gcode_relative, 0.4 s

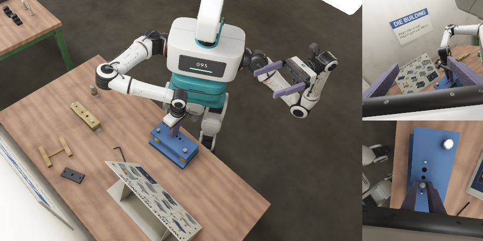R 349 -71 112, 4 -3 -100, 86 -51 6, 24. L 282 251 491, 51 -85 -15, -85 -47 -22, 128. Base. Camera 1023 2 1283, -54 -4 -84, -18 98 7

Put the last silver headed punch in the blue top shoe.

T1 G91 G1 X-1.5 Y-2.5 Z16.6
